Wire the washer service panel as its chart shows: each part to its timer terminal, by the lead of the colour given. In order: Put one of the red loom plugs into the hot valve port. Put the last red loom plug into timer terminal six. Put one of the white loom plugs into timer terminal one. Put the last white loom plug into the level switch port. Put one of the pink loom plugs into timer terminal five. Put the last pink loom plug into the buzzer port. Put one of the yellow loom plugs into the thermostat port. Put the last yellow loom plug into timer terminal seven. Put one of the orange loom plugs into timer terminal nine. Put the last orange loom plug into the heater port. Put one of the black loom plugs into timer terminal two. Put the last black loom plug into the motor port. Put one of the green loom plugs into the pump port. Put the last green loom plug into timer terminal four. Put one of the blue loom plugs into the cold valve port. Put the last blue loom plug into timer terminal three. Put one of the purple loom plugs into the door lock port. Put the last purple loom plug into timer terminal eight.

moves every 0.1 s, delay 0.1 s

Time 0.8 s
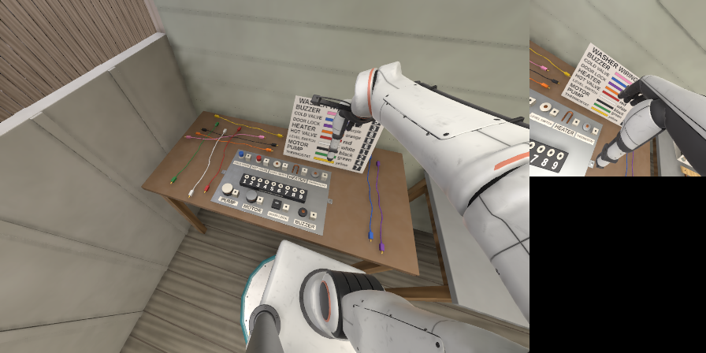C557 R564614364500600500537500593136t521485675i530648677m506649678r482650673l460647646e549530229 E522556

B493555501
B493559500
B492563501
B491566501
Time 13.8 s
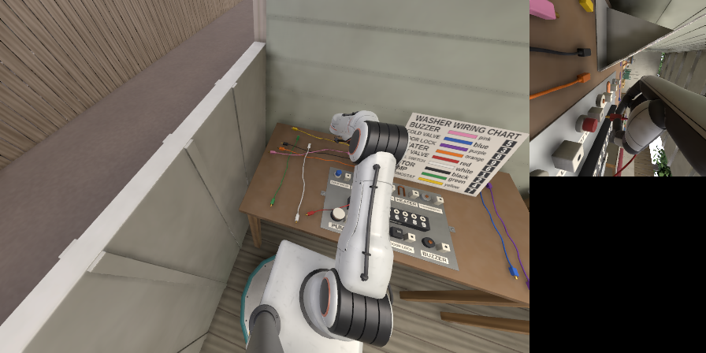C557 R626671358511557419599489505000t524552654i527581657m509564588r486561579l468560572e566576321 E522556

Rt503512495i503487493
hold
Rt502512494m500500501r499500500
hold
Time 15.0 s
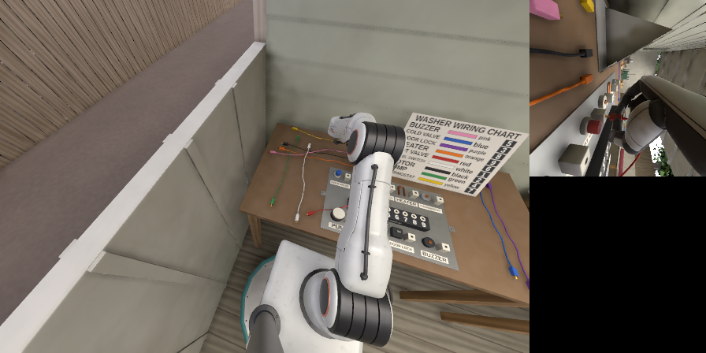C557 R626673358513558419599485505000t524552654i527581657m509565589r485562578l469560571e566578322 E522556

Rt503515493i502485491r500500501l501500501
Rt504518491i502482489
R500501499500500500500t504520490i503479488
Rt505523488i504477486
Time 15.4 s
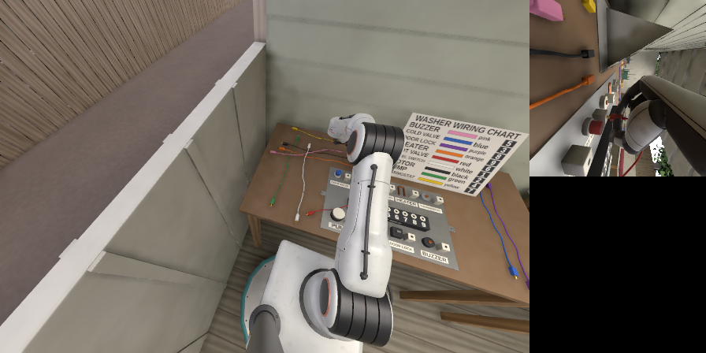C557 R626674359513558420599485505000t524552654i527581657m509565589r485561579l469560572e566578322 E522556

Rt506527485i506474482
R499504498
R499508497t506526485
R498510497
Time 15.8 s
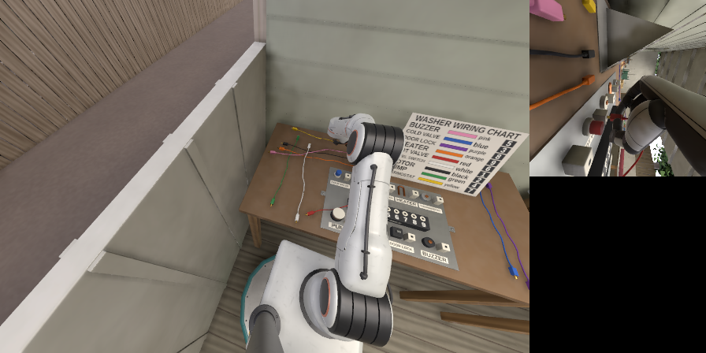C557 R626674359513558420599485505000t523552654i526581657m509565589r485561580l469560572e566579322 E522556

R498510497
R498510497
R497507497
R497507497t506525486
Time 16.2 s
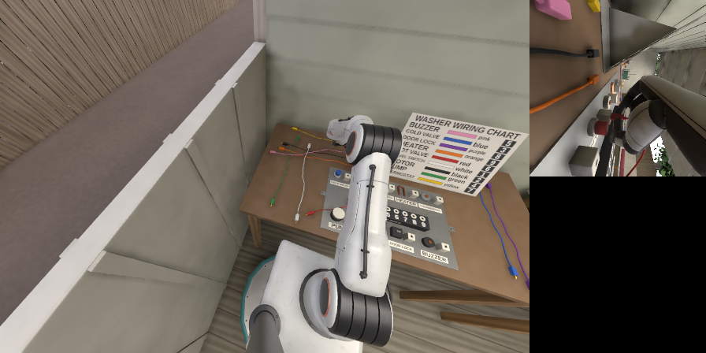C557 R626677359514558420599484505000t522553653i526581657m509565589r485561580l469560572e566580323 E522556

hold
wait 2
R499502498
R500499499
R500498499
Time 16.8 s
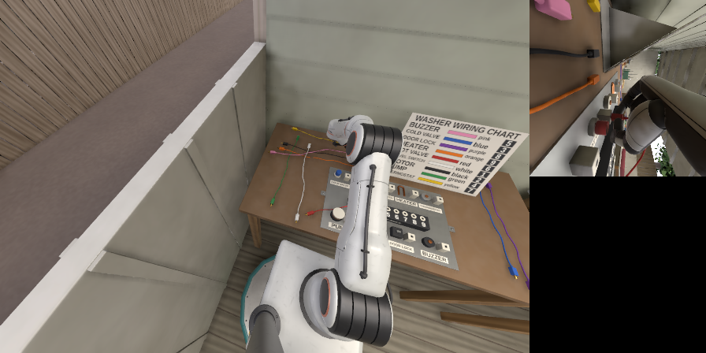C557 R626677358513559420599485505000t522553653i525582658m509565589r485561580l469560572e566580323 E522556

R500498499
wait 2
Rt503513494i503485492
Rt499500500i500499500l500500501
Rt500499500i500501500l500500501
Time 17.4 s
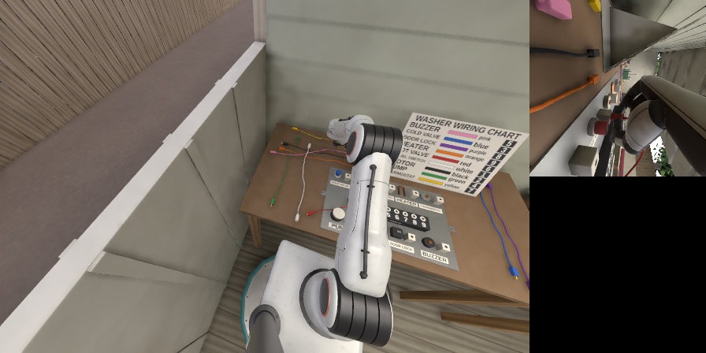C557 R626676358513558420599485505000t523553653i526581657m509565589r485561580l469560572e566580322 E522556

Rt500498500i500502500l501500500
Ri500502499l501500499
Rt500498499i499502499
Rt501491500i499509499m500498506r500497504l501497503
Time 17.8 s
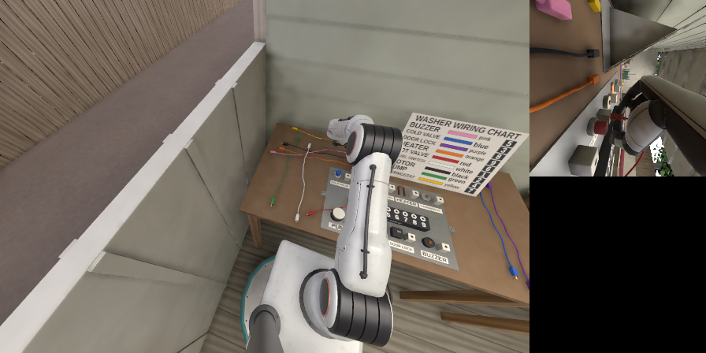C557 R626676358513558419599485505003t522550654i525584657m509565589r485561580l469560572e566580322 E522556

Rt501486501i499513499m500499508r500498504l500498504
Rt501490502i499509500m500499508r500497509l501498508
Rm500500508r500500506l501499505
Rt501499500m500499507r500499503
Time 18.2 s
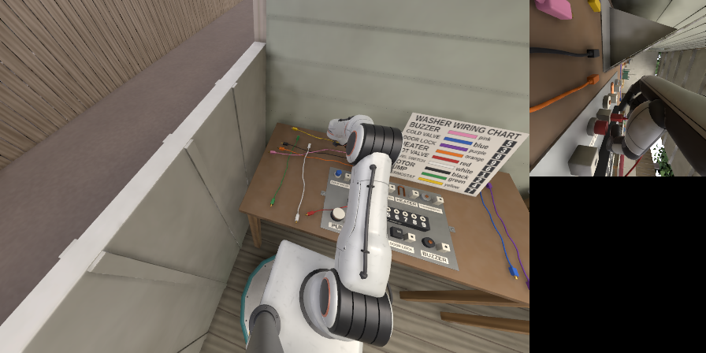C557 R626676358513558419599485505021t523538655i524596657m509563598r486558587l469557579e566580322 E522556

Rm500499506r500500503l501500502
Rl501500502
Rr500500503l500500502
Rm500500501r500500503l500500503
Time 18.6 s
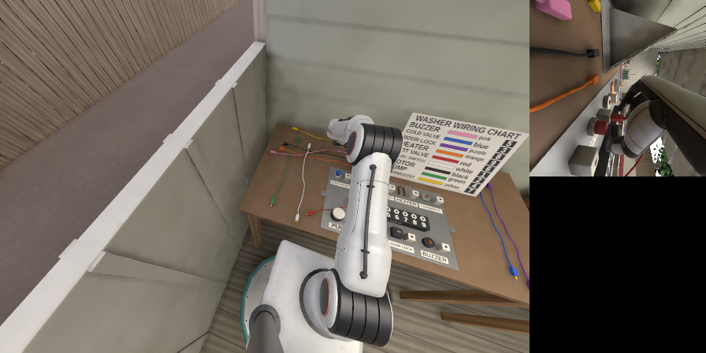C557 R626676358513558419599485505021t524537654i524596657m509562605r486558591l470556582e566580322 E522556

hold
Rr500499502
Rl501499501
hold
R499495503
R498488511
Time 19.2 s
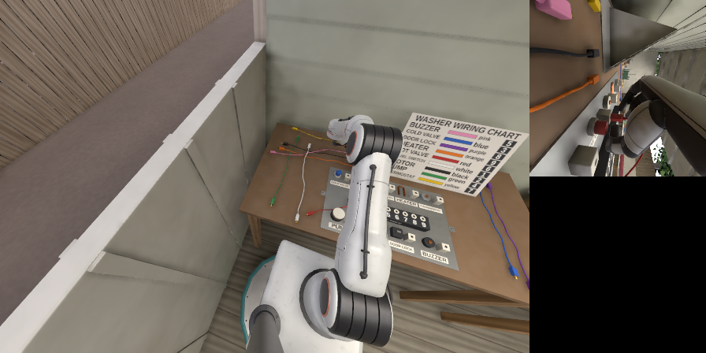C557 R626676358513558419599485505021t524537654i524596657m509562605r486557594l470555585e566580322 E522556

R495477515501501500500
R491467514503502500500
R485457505507504502500
R478452491512509504500
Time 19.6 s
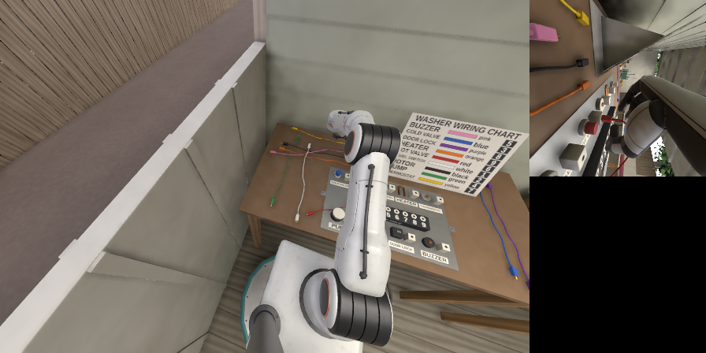C557 R624667364512560421599484504021t524537654i524596657m509562605r486557594l470555585e564579322 E522556

R471452479516513505500
R463458472518516506500
R457470468517519508500
R453483465514522509500
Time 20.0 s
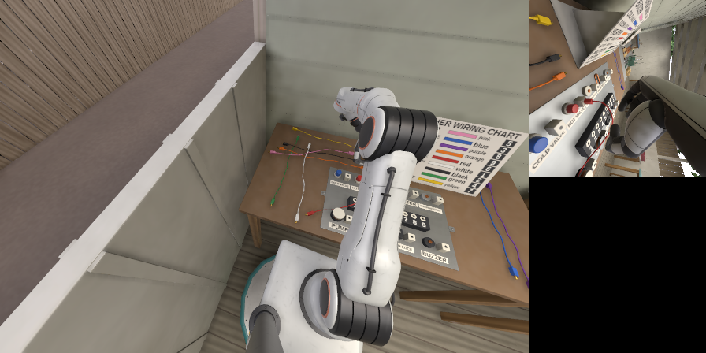C557 R610649358495577436598493484021t524537654i524596657m509562605r486557594l470555585e561557307 E522556

R451494464510524510500
R452504465507526510500
R454512467504527510500
R458519469500527510500
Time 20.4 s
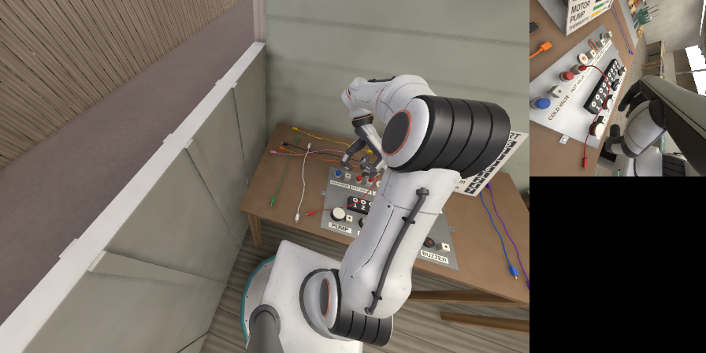C557 R588646345466584458587511451021t524537654i524596657m509562605r486557594l470555585e559543291 E522556

R461526471496527510500
R464531474492527510500
R465535475489526509500
R464538475486524508500
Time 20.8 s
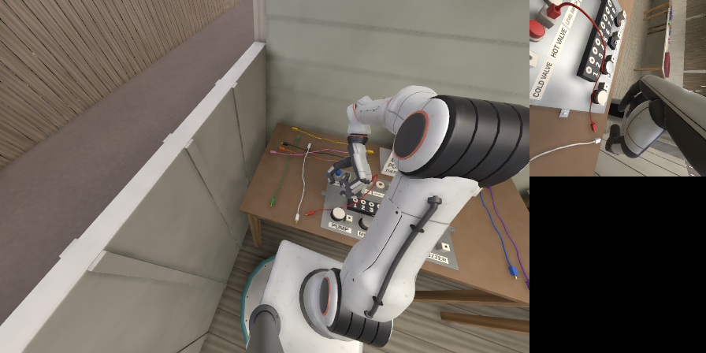C557 R569656334442577474558518421021t524537654i524596657m509562605r486557594l470555585e561542289 E522556

R465538476485520507500
R469536479486515506500
R477533484490510504500
R489528491496505502500
